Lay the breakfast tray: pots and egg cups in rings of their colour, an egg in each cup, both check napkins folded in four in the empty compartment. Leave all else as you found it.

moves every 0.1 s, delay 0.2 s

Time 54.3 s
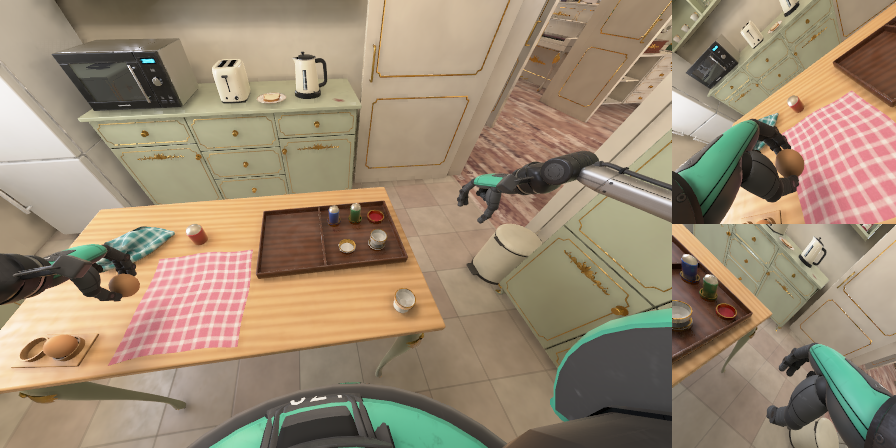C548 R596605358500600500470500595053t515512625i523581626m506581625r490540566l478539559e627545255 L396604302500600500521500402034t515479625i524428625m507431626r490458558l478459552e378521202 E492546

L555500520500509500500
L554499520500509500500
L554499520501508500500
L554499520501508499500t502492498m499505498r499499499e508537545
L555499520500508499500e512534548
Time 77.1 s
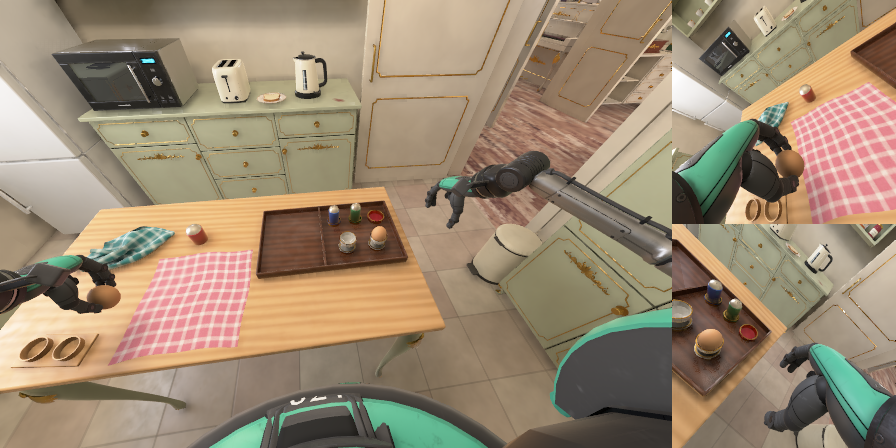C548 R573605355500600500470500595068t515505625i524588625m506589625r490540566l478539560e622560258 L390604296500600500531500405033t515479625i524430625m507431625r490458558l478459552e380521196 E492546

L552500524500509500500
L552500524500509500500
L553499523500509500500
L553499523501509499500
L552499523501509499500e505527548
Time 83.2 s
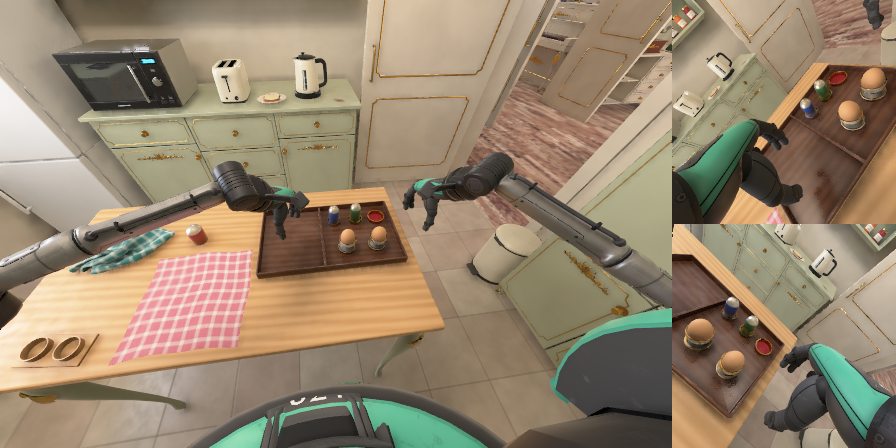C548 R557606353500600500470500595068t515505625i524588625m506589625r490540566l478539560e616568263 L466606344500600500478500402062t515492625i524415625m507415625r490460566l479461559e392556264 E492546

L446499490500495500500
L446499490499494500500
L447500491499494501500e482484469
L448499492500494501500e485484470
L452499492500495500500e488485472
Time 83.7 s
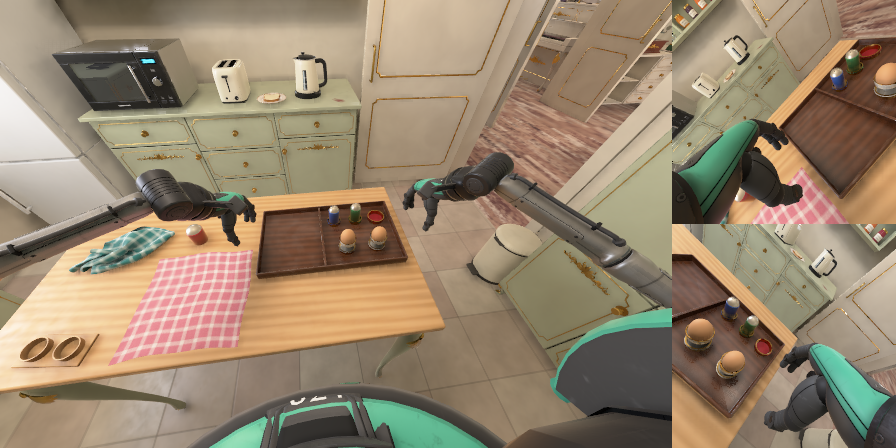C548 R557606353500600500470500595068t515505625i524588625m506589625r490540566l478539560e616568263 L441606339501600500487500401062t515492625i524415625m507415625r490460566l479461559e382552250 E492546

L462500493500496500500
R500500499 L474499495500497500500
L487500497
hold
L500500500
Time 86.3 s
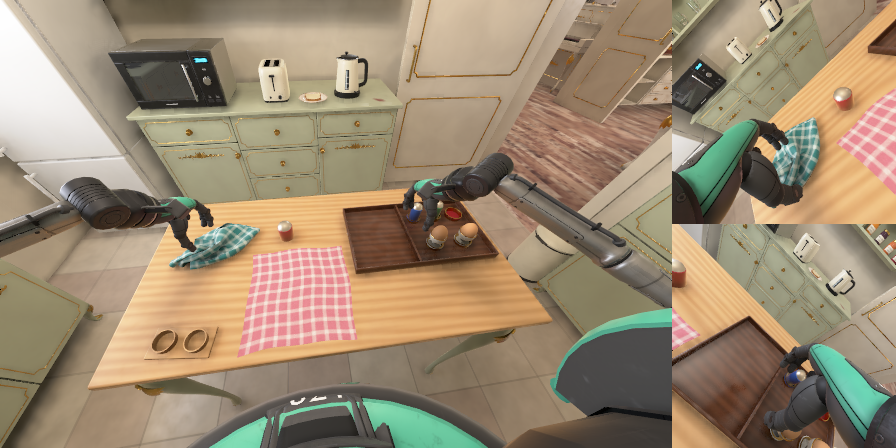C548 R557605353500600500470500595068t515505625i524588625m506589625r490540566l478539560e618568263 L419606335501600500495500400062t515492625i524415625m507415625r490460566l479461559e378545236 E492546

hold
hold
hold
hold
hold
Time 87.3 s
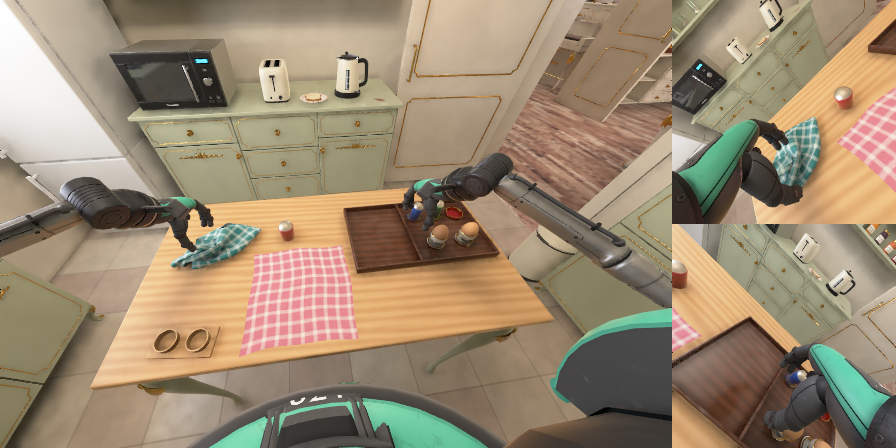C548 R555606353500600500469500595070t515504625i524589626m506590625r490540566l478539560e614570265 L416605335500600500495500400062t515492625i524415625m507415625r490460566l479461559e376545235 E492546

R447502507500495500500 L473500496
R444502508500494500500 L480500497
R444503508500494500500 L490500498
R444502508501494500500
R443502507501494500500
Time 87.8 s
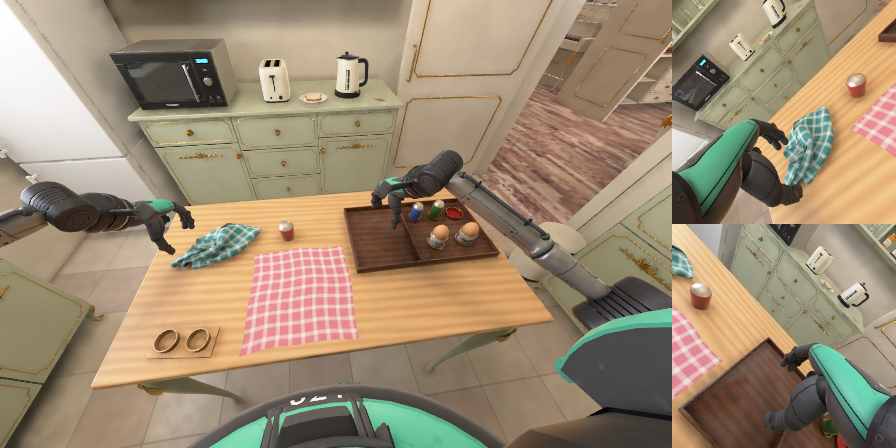C548 R530607357500600499460501592071t515503625i524590625m506590625r490540566l478539560e597580278 L405606333500600500495500400062t515492625i524415625m507415625r490460566l479461559e375542230 E492546

R443503507501494500500
R443503507500494501500
R443502508500494501500
R444502508501494500500
R444503508501494500500
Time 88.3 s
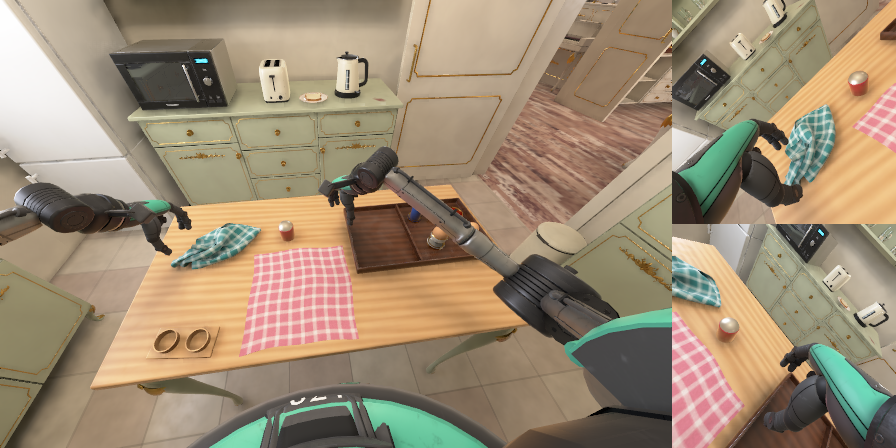C548 R504609360500600500452501588071t515503625i524590625m506590625r490540566l478539560e580582287 L405606333500600500496500400062t515492625i524415625m507415625r490460566l479461559e375542230 E492546

R444504508501494501500
R444505507500494501500
R450510506500495501500
R459516505501496501500
R476521504501498501500
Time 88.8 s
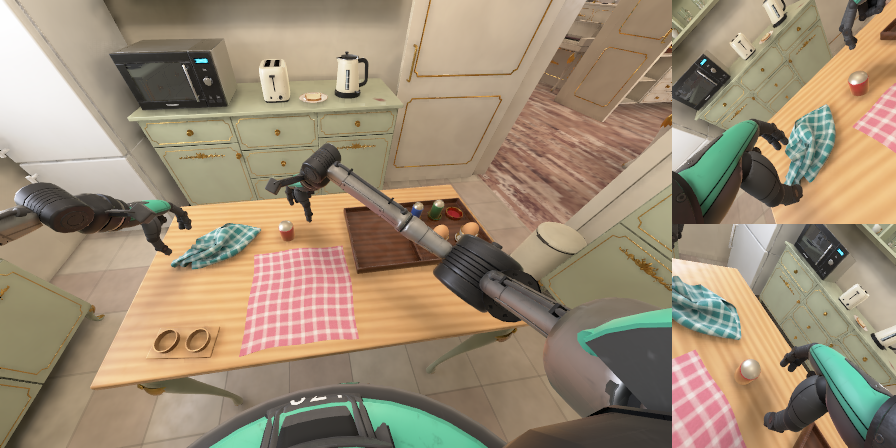C548 R475610364500600499443501582071t515503625i524590625m506590625r490540566l478539560e556579295 L405606333500600500496500400062t515492625i524415625m507415625r490460566l479461559e375542230 E492546

R490521502
R499515501
hold
R501500500
hold
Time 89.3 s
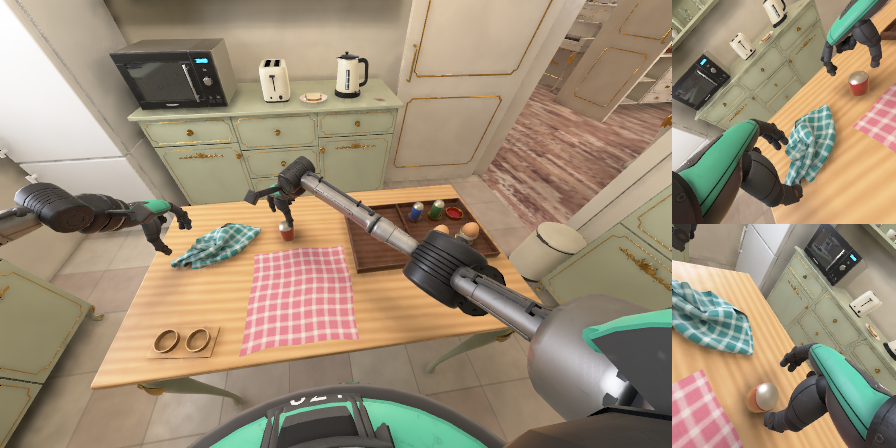C548 R463619366500600500439500580071t515503625i524590625m506590625r490540566l478539560e545577294 L405606333500600500495500400062t515492625i524415625m507415625r490460566l479461559e375542230 E492546

hold
hold
R501506498
R502514496t500502500i500498500m500497500
R502520495t500504500i500496500m500495500
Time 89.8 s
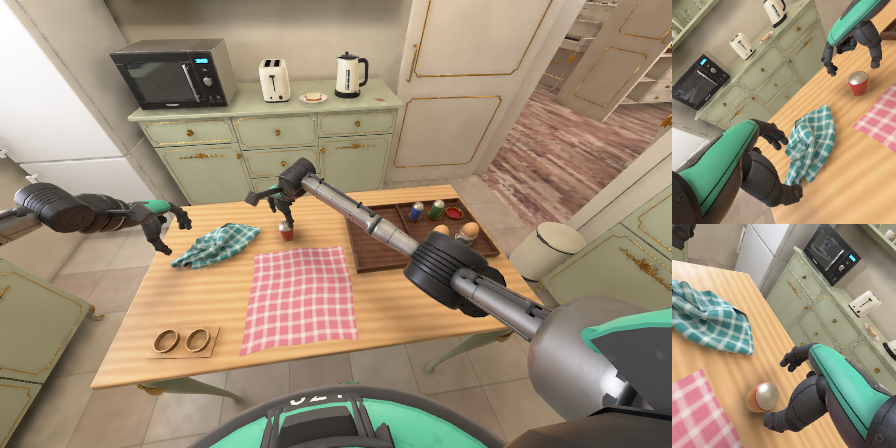C548 R463620366500600500440500580071t515503625i524590625m506590625r490540566l478539560e545578294 L405606333500600500496500400062t515492625i524415625m507415625r490460566l479461559e375542230 E492546

R502521496
R501520497t500501500i499500500m500499500
R500517498t500505500i499498500m500498500r500500499l500500499
R500510500t500501500i500499500m500499500r500499500l501500500
R500503500t500502500i500498500m500498500r500500499
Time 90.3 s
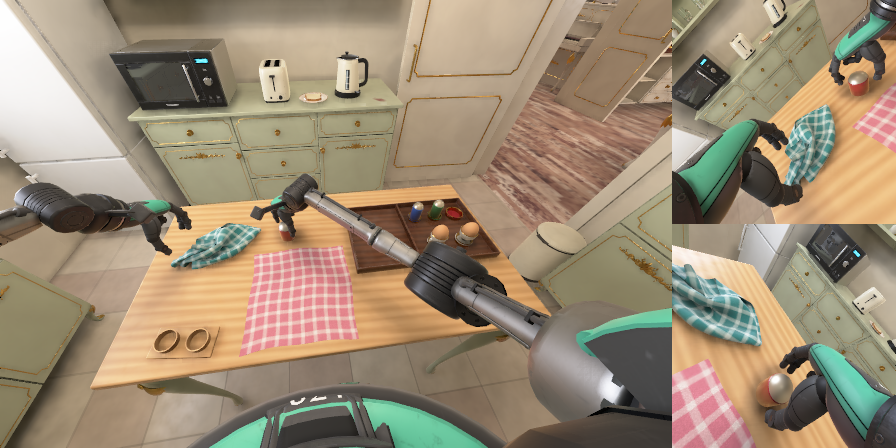C548 R464629364500600500440500580064t515507625i524587626m506586625r490540566l478539560e546581292 L405606333500600500496500400062t515492625i524415625m507415625r490460566l479461559e375542230 E492546

Rt500499500m501500500r500500501
Rt500502500i500498500m500497500
Rt500501500i500499500m500499500r500500501
Rt500506500i500497500m500497500r500500498l500500499
Rt500503500i500497500r500500499l500501500
Rt500503500m500497500
Rt500500499m500499500r500500501l500500501
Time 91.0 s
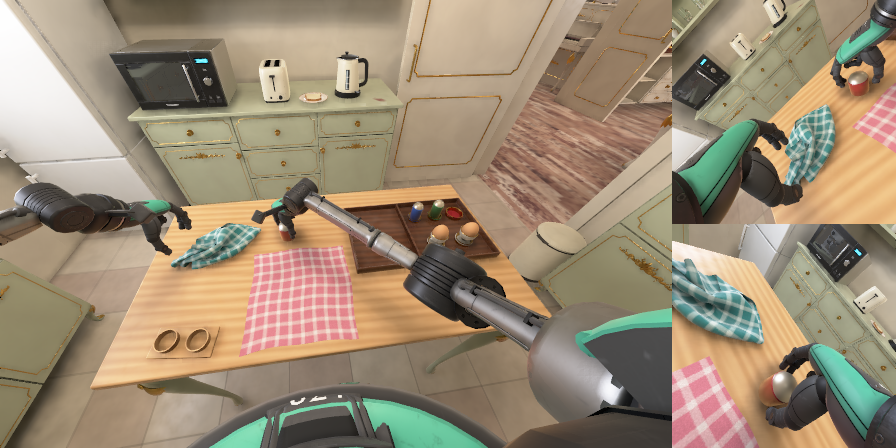C548 R464631364500600500440500580055t515512625i524583625m506582625r490540566l479539559e545581291 L405606333500600500496500400062t515492625i524415625m507415625r490460566l479461559e375542230 E492546

Rt500503500i500498500m500498500r499500500l500499500
Rt500501500i500498500m500498500r500500501
Rt500505500i500495500m500495500
Ri500495500m500495500
Rt500504500i500495500m500495500
Rt500499500i500495500m500495500
Ri500495500m500499500
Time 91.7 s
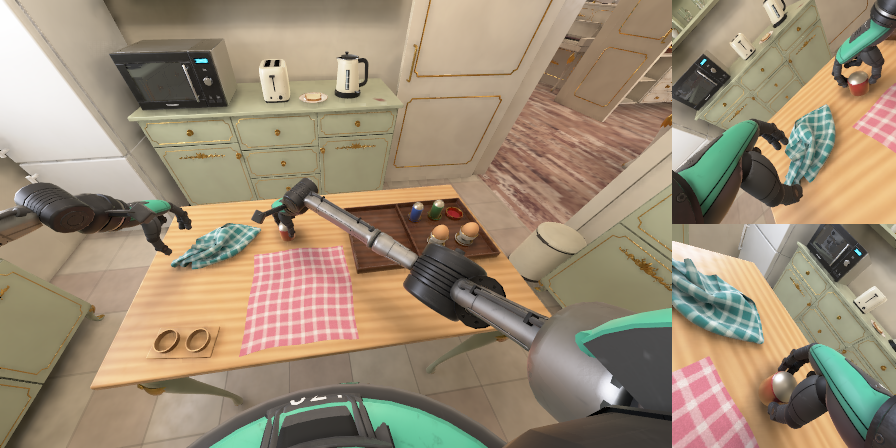C548 R464631364500600500440500580043t515517624i524576626m506576625r490540566l479539559e545581291 L405606333500600500496500400062t515492625i524415625m507415625r490460566l479461559e375542230 E492546

Rt500504499i500498499m500498499r500500499l500501500
Rt500512499i500498500m500498499r500500497l500501498
Rt501516498i499496499m500495498l501500497
R500498500t501514498r500500497l501500497
R500490500t501513498i499492499m500492498r500500497l501501497e503496504
R500479500r500500497l501500498
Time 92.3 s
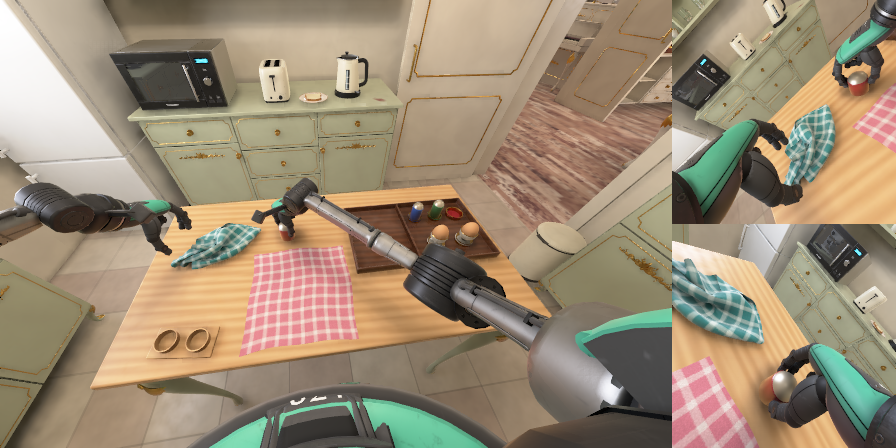C548 R464631364500600500440500580040t515519624i524574626m506574625r490540563l479539557e545581291 L405606333500600500496500400062t515492625i524415625m507415625r490460566l479461559e375542230 E492546

R501464501r500500497l500500498 L500499500
R504454501r500500497l500500498
R516452503500502500500
R531459505500504500500r500501497l500501498
R546475508499506500500
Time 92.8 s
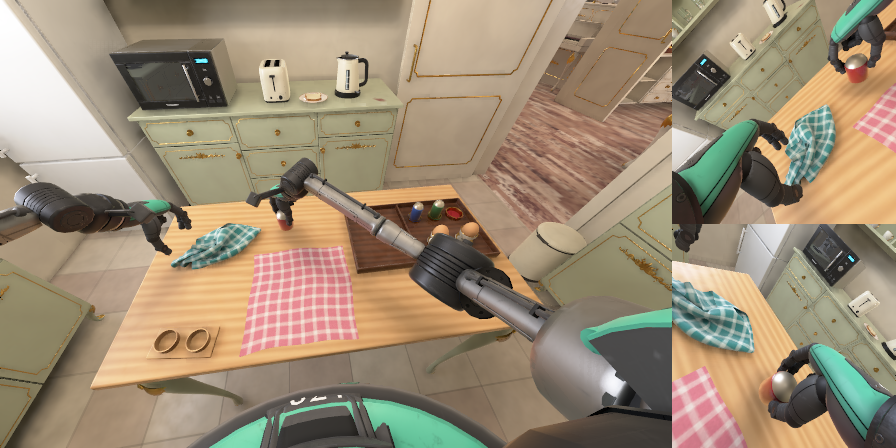C548 R465616364499600500440499580039t516519624i524573626m506573625r490540559l479540554e548578294 L405606333500600500496500400062t515492625i524415625m507415625r490460566l479461559e375542230 E492546

R555489509499507499500
R559499509499507499500r499501499l500501499
R559500510500508500500e541502493
R559500509500508500500
R558499509500508499500r500502499
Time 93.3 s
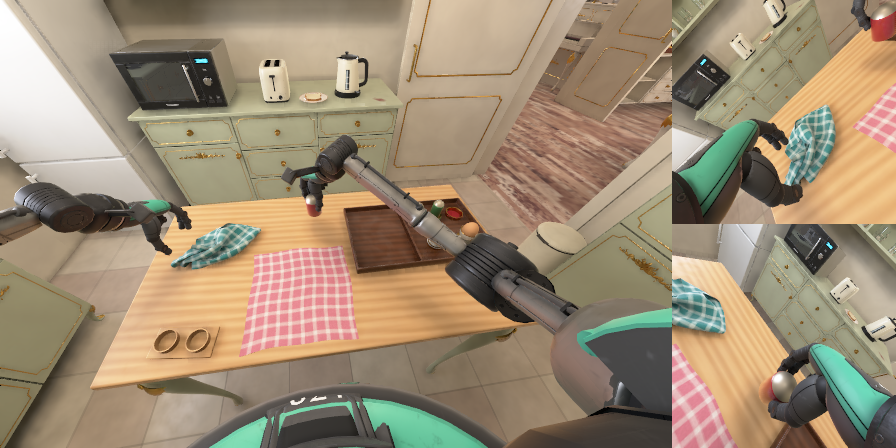C548 R493607369499600500450500587039t516519624i524573626m506573625r490541557l478541551e568579293 L405605333500600500495500400062t515492625i524415625m507415625r490460566l479461559e375542230 E492546

R558500509499507499500
R558499510499507500500
R558500510500508500500
R558500509500508500500
R558499509500508500500
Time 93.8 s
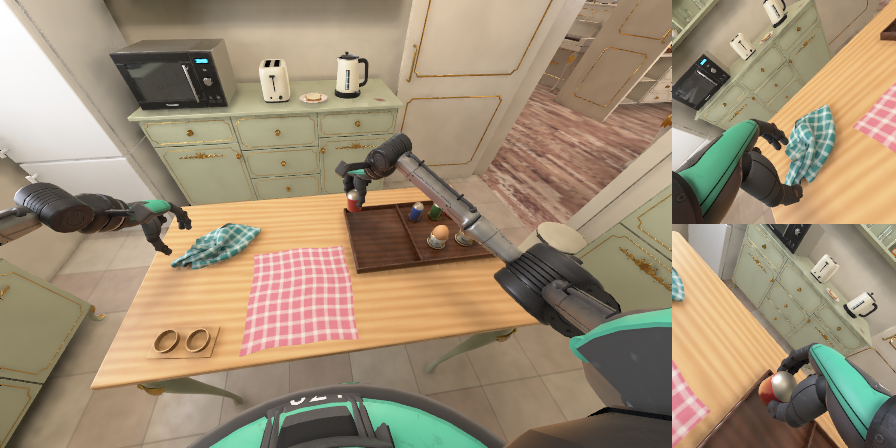C548 R520607373499600500461500592039t516519624i524573626m506573625r490543556l478541551e582579289 L405606333500600500496500400062t515492625i524415625m507415625r490460566l479461559e375542230 E492546

R558499509500507499500
R558499510500508499500
R558500509500508500500
R558499510500508500500
R558500509500507499500
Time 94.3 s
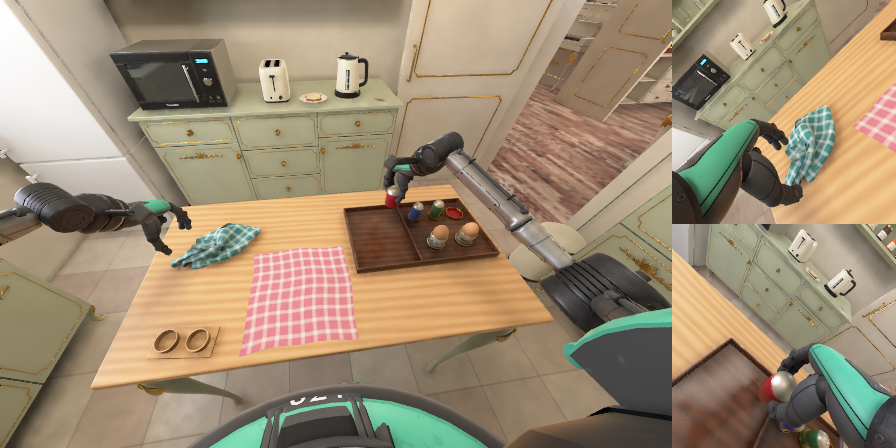C548 R549607378500600500474500597039t516519624i524573626m506573625r490543556l478541551e596576283 L405606333500600500496500400062t515492625i524415625m507415625r490460566l479461559e375542230 E492546

R558499510500508500500
R558500509500508500500e515488495
R557499509500508500500
R557499509500508499500
R555499509500507499500
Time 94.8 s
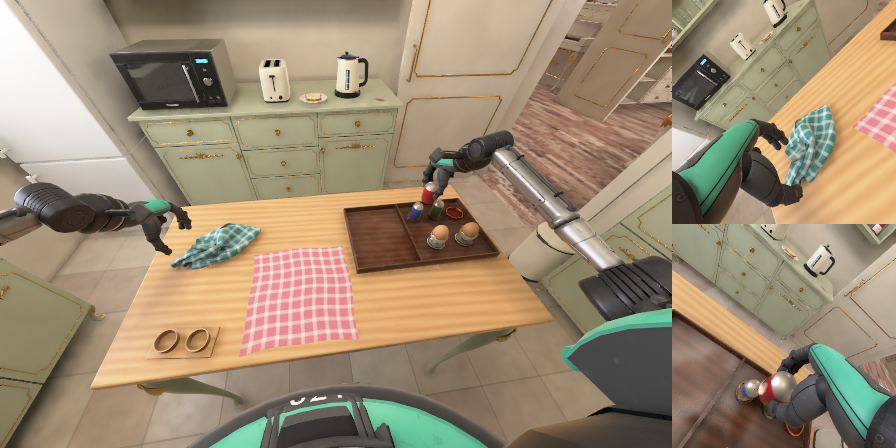C548 R582607384500600500489500599039t516519624i524573626m506573625r490543556l478541551e605570278 L405606333500600500496500400062t515492625i524415625m507415625r490460566l479461559e375542230 E492546

R551499508500507499500
R541499507500505500500
R529499505501504500500
R514499502
R505499500
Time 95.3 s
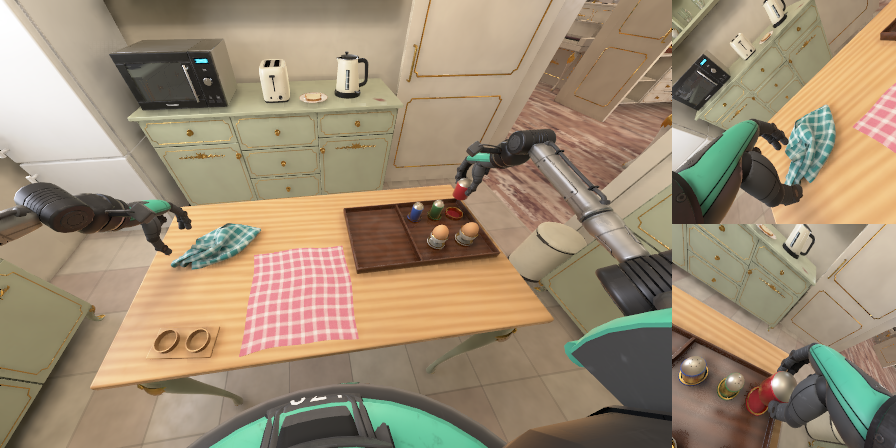C548 R605607387499600500500500600039t516519624i524573626m506573625r490543556l478541551e607567279 L405605333500600500496500400062t515492625i524415625m507415625r490460566l479461559e375542230 E492546

hold
hold
R500509499
R500520499
R500533498
R501538499
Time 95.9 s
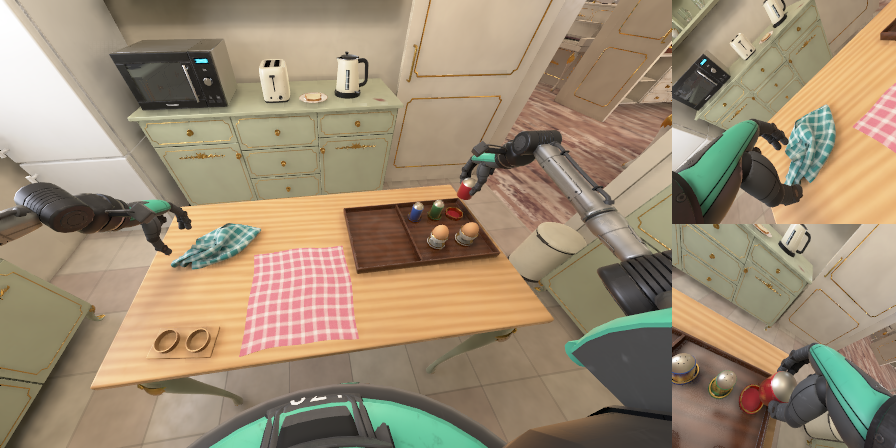C548 R607608388500600501500499600039t516519624i524573626m506573625r490543556l478541551e607567279 L405606333500600500496500400062t515492625i524415625m507415625r490460566l479461559e375542230 E492546

R500536499
R500528499
R499521499
R500516499
R500510499
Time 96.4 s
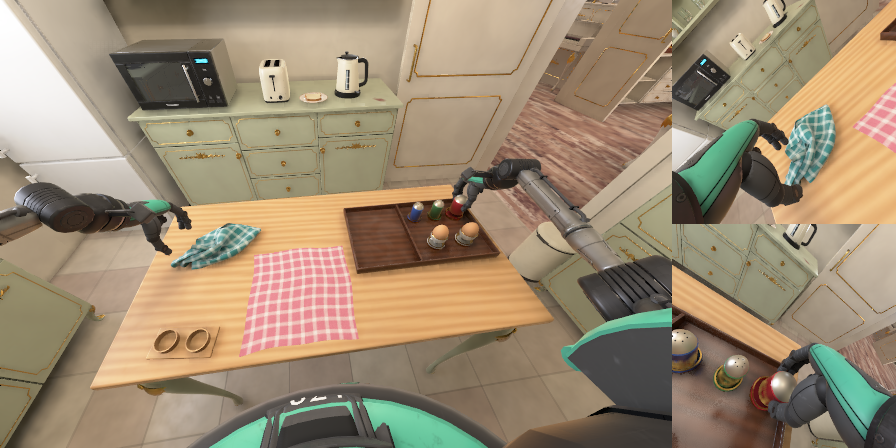C548 R607625387500600500500500600039t516519624i524573626m506573625r490543556l478541551e603572279 L405606333500600500496500400062t515492625i524415625m507415625r490460566l479461559e375542230 E492546

Rt499514498m500494499
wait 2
Rt500507499i500496499m500497499
Rt501500500i500499500m500499500
Rt500499500i500501500m500501500
Rt500498500i500502500m500502500
Rt500498500i500502500m500502500
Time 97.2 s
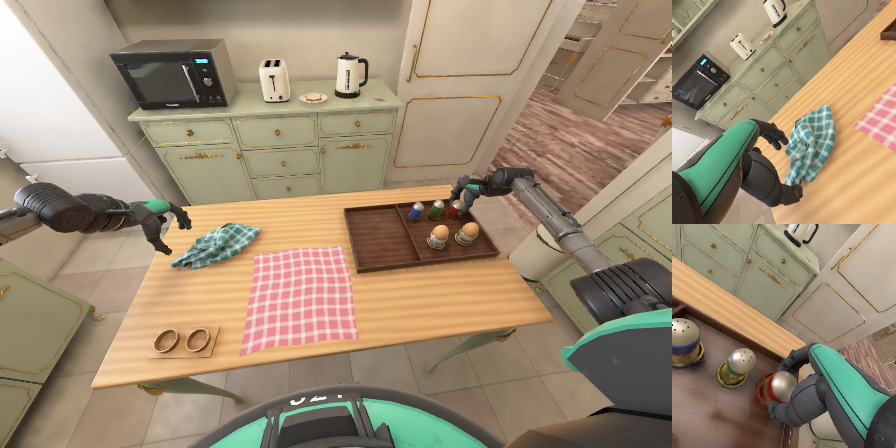C548 R607629387500600501500499600041t516518625i524574626m506574625r490543556l478541551e602573279 L405606333500600500496500400062t515492625i524415625m507415625r490460566l479461559e375542230 E492546

Rt500497500i500503500m500503500
Rt500493500i500508500m500508500r500499504l500499502
Rt500491500i500511500m500510500l500498505
Rr500498507
Rt499496500i500504500
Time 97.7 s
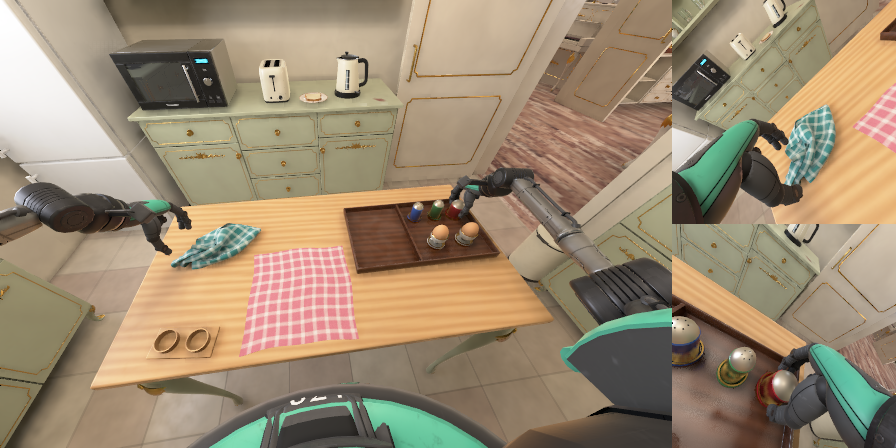C548 R607630387500600500500500600057t516511625i524583626m506583626r490542559l478540553e602573279 L405605333500600500496500400062t515492625i524415625m507415625r490460566l479461559e375542230 E492546

Rr500500503l501500502
Rr500500502
R500496500r500500502l500500502
R500490500l500500502
R501481501
R500472500r500499501
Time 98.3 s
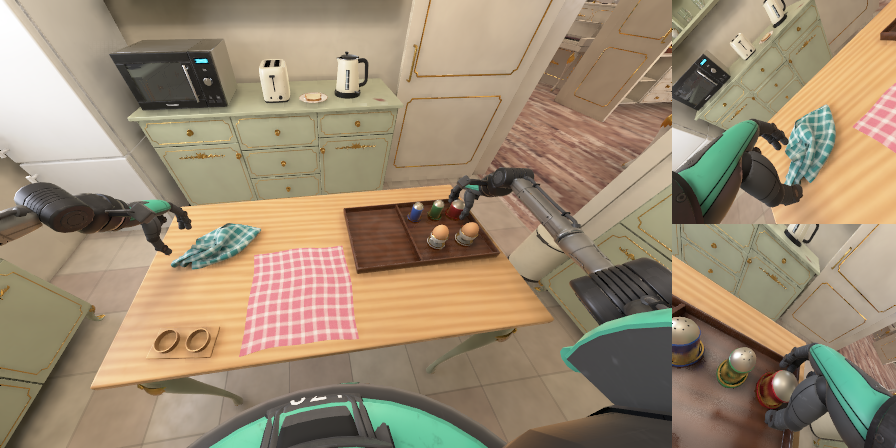C548 R607629387500600500500500600065t515506625i524587626m506586626r490541565l479539557e602573279 L405606333500600500496500400062t515492625i524415625m507415625r490460566l479461559e375542230 E492546

R500465500l501500501
R500463500
R500467500
R500475500
R500486500 L500500500
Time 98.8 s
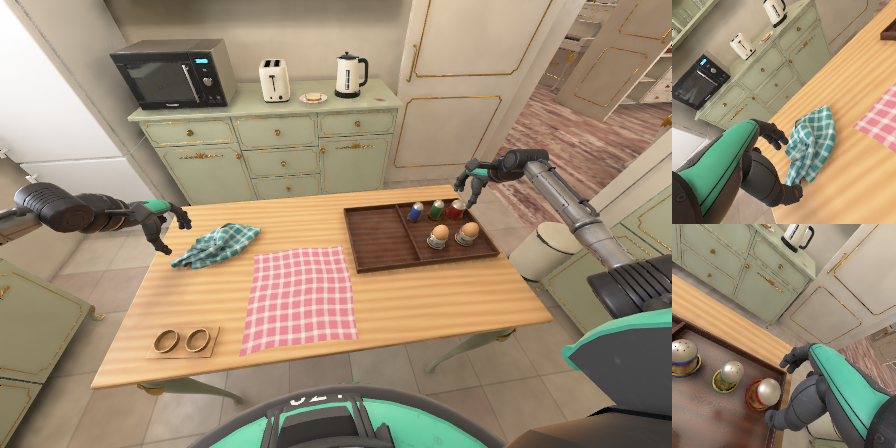C548 R607615387500600501500499600065t515507625i524587626m506586626r490540566l479539559e606569278 L405605333500600500496500400062t515492625i524415625m507415625r490460566l479461559e375542230 E492546

R500493500
R500498500
hold
hold
Lt500501500i500499500
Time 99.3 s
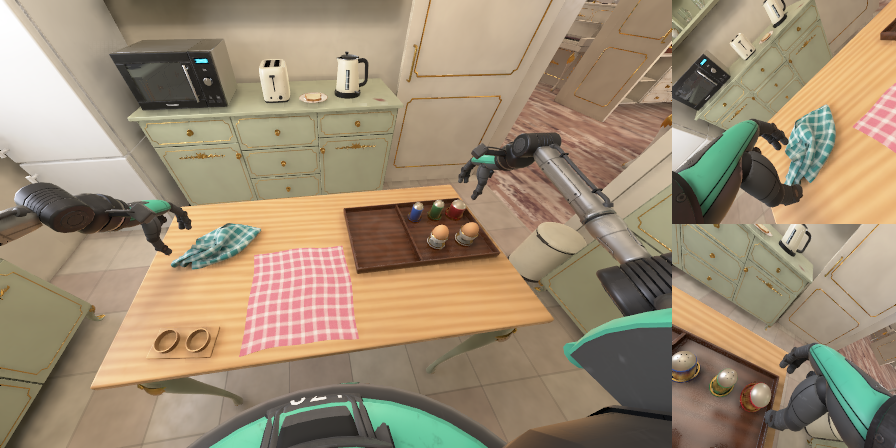C548 R607608387500600500500500600065t515507625i524587626m506586626r490540566l479539560e607567279 L405606333500600500496500400062t515492625i524415625m507415625r490460566l479461559e375542230 E492546

Lt500505500i499494501m499496500r499500503l501500501
Lt500512500i498488501m499489501r499499525l501502514
Lt500517499i497483499m498483500r496474550l499490538
Lt500515498i498489498m498483499r497445550l494460547
Lt500509498i499493498r498443529l491439529
Lr501463506l494449506
Lm500499500r501481498l499474495
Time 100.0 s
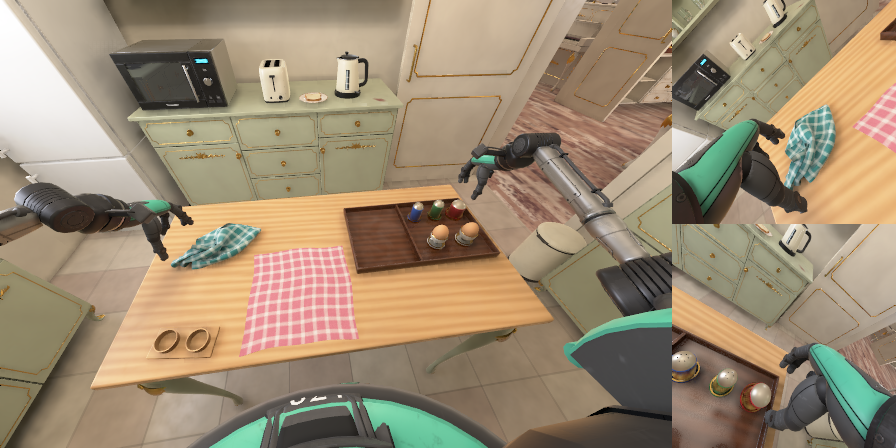C548 R607608387500600500500500600065t515507625i524587626m506586626r490540566l479539560e607567279 L405606333500600500496500400095t515508624i521397625m505398626r487437616l478451599e375542230 E492546

Lr500490498l501490496
Lr500494499l500494497
Rt500496500i499505500m500503500r500500503l500499501
Rt500490500i498509500m499509500r499501523l502496510
Rt500484499i497515499m498515500r497524549l499507535
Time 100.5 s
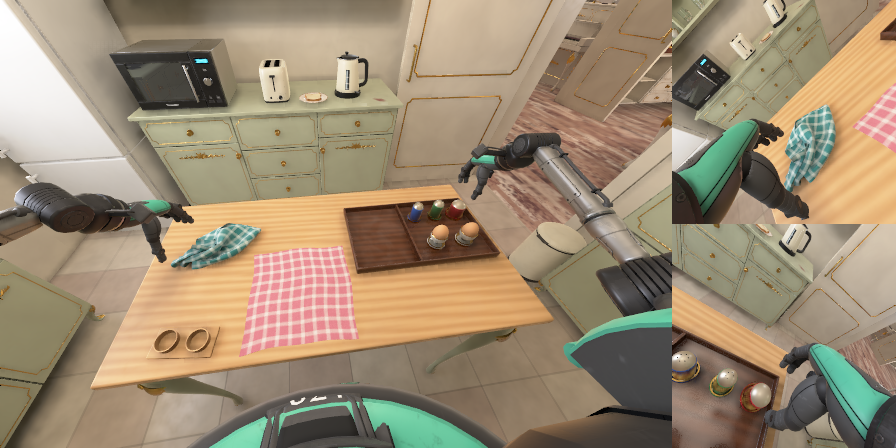C548 R607608387500600500500500600065t515507625i524587626m506586626r490540566l479539560e607567279 L405606333500600500495500400096t515512623i521394624m504394625r487394621l472398604e375542230 E492546

Rt500485498i498513498m498516500r496556550l495538547
Ri499508498r498559530l490564531
Rr500539507l494553509
Rr501519498l498528495
Rr500510499l501510496
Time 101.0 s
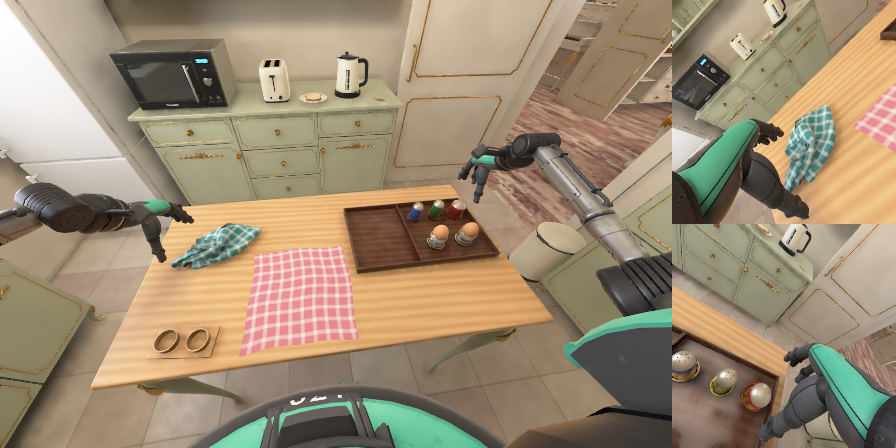C548 R607608387500600500500500600096t515488623i521605624m504605626r487594623l472585609e607567279 L405606333500600500496500400096t515512623i521394624m504394625r488393621l472396602e375542230 E492546

R497500498t500509501i500491501m500496499r500497499l501497501 L503500499t500490501i500508501m500505500r500505500l500503502
R490500493t500514502i500485502m500491500r500489500l500492504 L509501496500499500500t500484501i500514501m500511500r500510500l501507504
R480501486500499500500t500515501i500486501m500488500l500495502e509501488 L518503492t500490501i500514500m500512500r500512500l501509504
R469502478499498500500t500505500i500494500m500488500l499497501e512502482 L529506487500498500500t500493500i500505500m500512500r500512500l501509504
R459503473499497500500t500503500i500498500m500495500r500495500 L538508483500497500500i500503500m500505500r500505500l500506503
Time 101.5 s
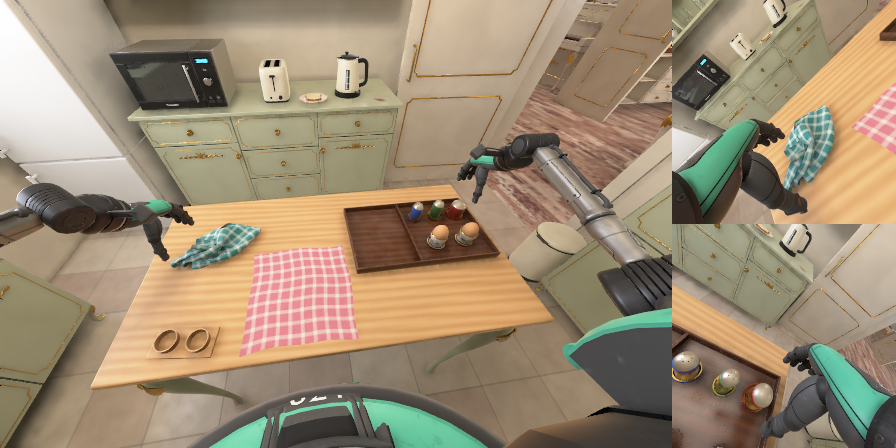C548 R604608385500600501500499600083t515498625i521594626m504599625r487597622l473593608e609568276 L407606332500600500496500400081t515500624i521406625m504402625r488401622l472401605e375543230 E492546

R454503470m499500500l500499501 L544509481499496500500t500496500i500502500m500500501r500504500
R452502469500498501500t500506500i500497500m500501500 L546508481500496500500t500499500i500502500m500501500
R452503468500497501500t501500500i500499500m500499500 L547508481500497500500m500502500
R452503468t500501500r500499500 L546509481500497500500
R451503468499497500500t500499500m500497500 L546510480499496500500
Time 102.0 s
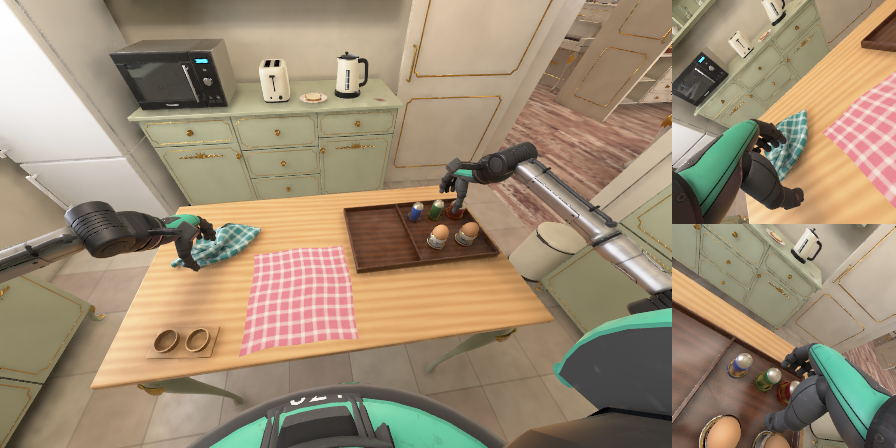C548 R582610371500600501496499600070t515505625i521588626m504592625r487591622l472592608e614570266 L428610323500600501502501400071t515496624i521411625m504409625r488410621l473410609e376547233 E492546

R451503469499497500500 L544513481500496500500e510519522
R452503469499497500500 L538520484500497500500
R452503469499497501500 L529526489500498500500
R451503468499497501500 L518532492
R451503469500497500500 L509533495
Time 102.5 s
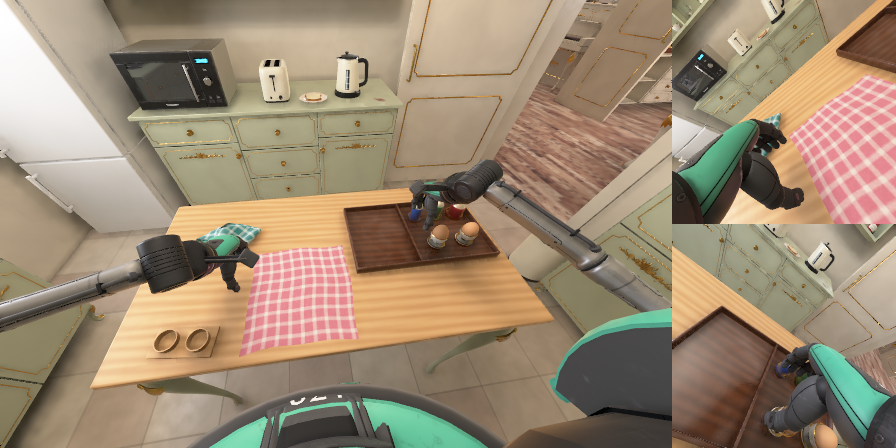C548 R560611357500600501492499600069t515505625i521589626m504589625r487590622l472592608e613573264 L448616315500600501508501400070t515496624i521411625m504410625r488410622l473410609e380555241 E492546

R452502469500497500500 L503528498
R452503469 L501519500
R452503469499498500500 L500509500
R451503469500497500500 L500503500
R452503468500497500500e474517507
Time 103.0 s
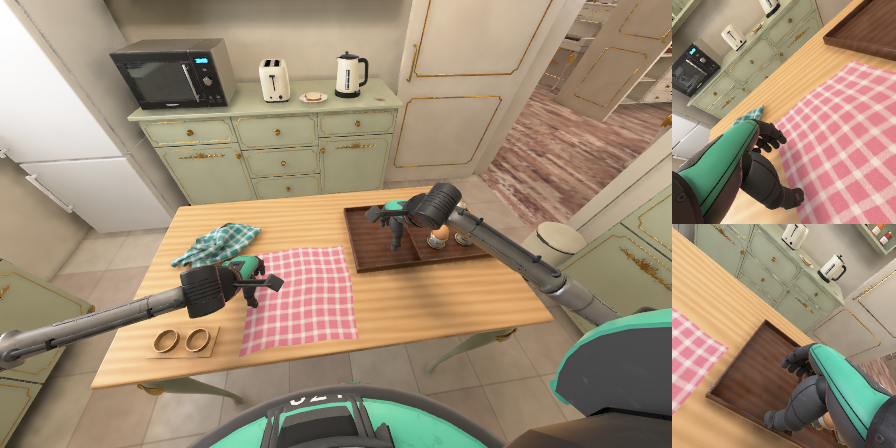C548 R536613341500600500487500599069t515505625i521589626m504589625r487590622l472592608e605582264 L453630313500600500508500400070t515496624i521411625m504410625r488410622l473410609e384563244 E492546

R453505469500497500500
R456511471499497500500
R462520475499497500500
R474530483
R486534491
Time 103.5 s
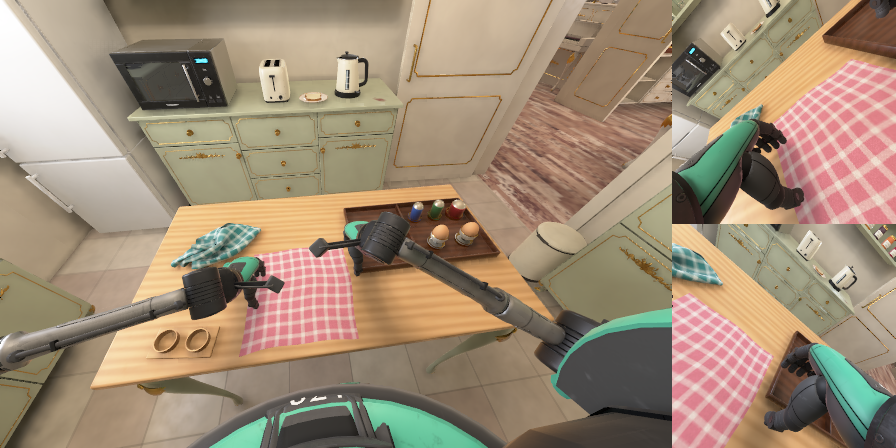C548 R511616325500600500482500598069t515505625i521589626m504589625r487590622l472592608e591591267 L453631313500600500508500400070t515496624i521411625m504410625r488410622l473410609e384563244 E492546

R495531496
R499523498
hold
R500503500
hold
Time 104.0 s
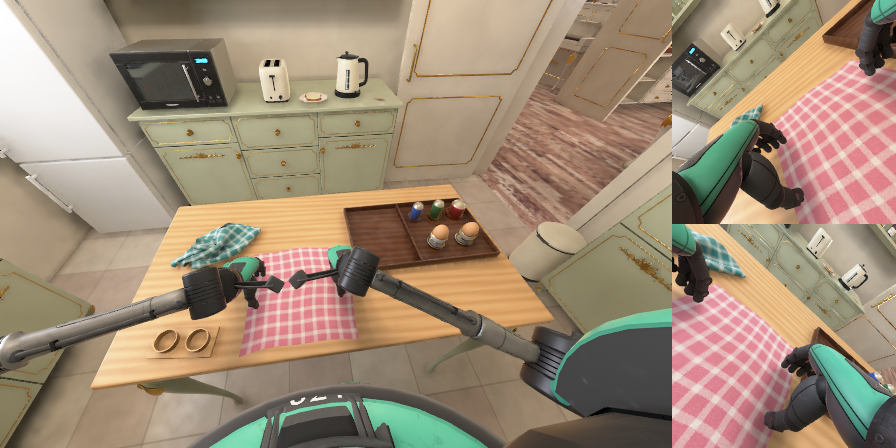C548 R504631320500600500481500598069t515505625i521589626m504589625r487590622l472592608e587596262 L453631313500600500508500400070t515496624i521411625m504410625r488410622l473410609e384563244 E492546

hold
R500507500 L499506499
R500514499 L499513498499500500500
R500518498 L499518498
R500515499 L499516499
R501510500 L499510499
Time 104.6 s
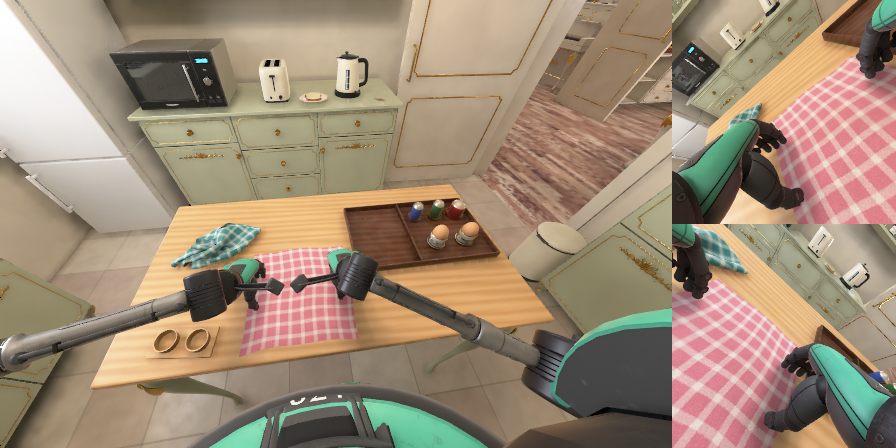C548 R504634320500600500481500598069t515505625i521589626m504589625r487590622l472592608e587596262 L453634313500600500508500400070t515496624i521411625m504410625r488410622l473410609e384564243 E492546

hold
R501503499499500500500
Rm500501501
hold
Ri500501500 L500501500
L500502500
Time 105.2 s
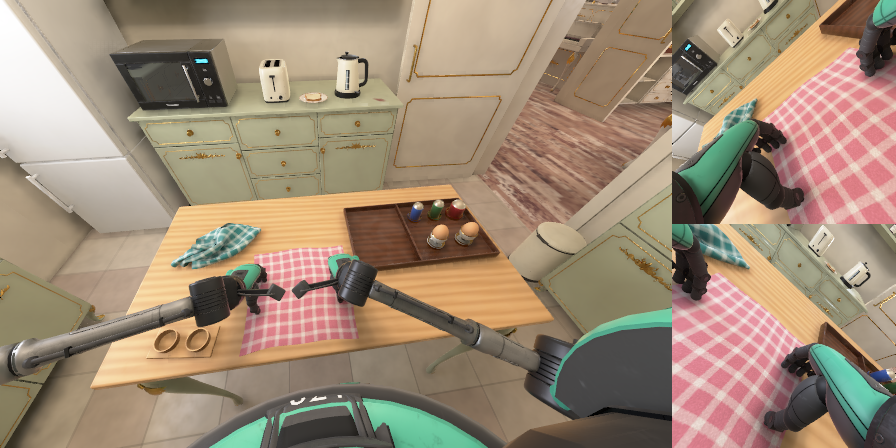C548 R504638320500600500481500598069t515505625i521589626m504589625r487590622l472592608e587596261 L452638312500600500508500400070t515496624i521411625m504410625r488410622l473410609e385565243 E492546

hold
Rm500502501 L500503500
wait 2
R500504499500500499500 L500503499m500501501
L500504499
L499504499499500500500
R501504500
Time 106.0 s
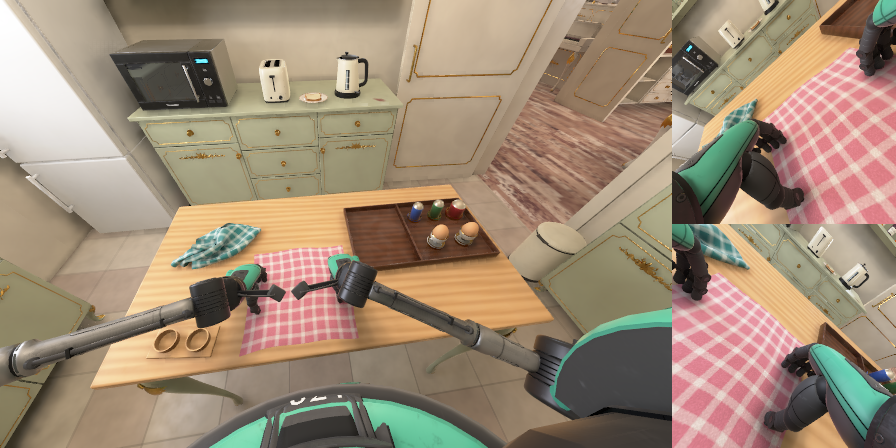C548 R503638320500600502481498598070t515505625i521590626m504589625r487590622l472592608e587596261 L452638313500600501508501400070t515496624i521411625m504411625r488410622l473410609e385566243 E492546

Rt500499500
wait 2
L500504500499499500500m499501501
Rm499501501 L500504499500499500500
L499503499500500500500
R501503499 L499504499500500500500t500499501m500500501
hold
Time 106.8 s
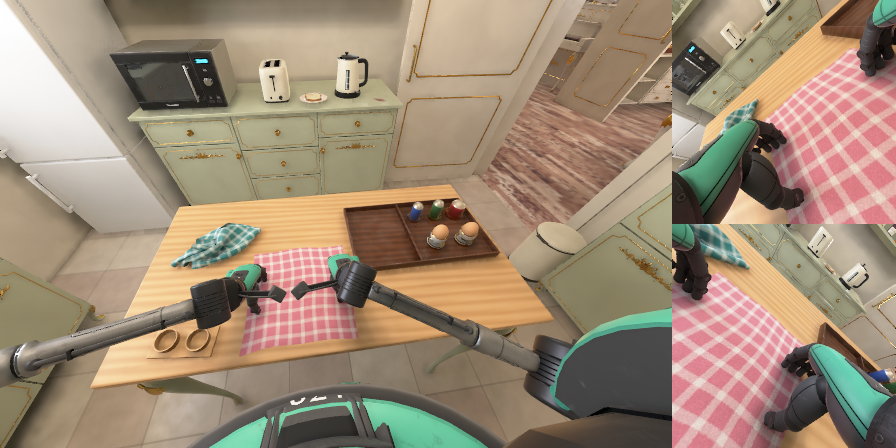C548 R504638320500600501481499598070t515505625i521590626m504589625r487590622l472592608e587596261 L452638313499600502509502400070t515496624i521411625m504411625r488410622l473410609e385566243 E492546

hold
R501504500m500501500
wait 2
Rt500501500i500498500m500499500r500498500l500498501 Lt500499500i500502500m500501500r500502500l499500500
Rt500505500r500495500l500495501 L499504499t500497500i500503500r500506500l500504500
Rt501513500i500494500m500496500 Lt501490500i500506500m500503499r500506500l500505500
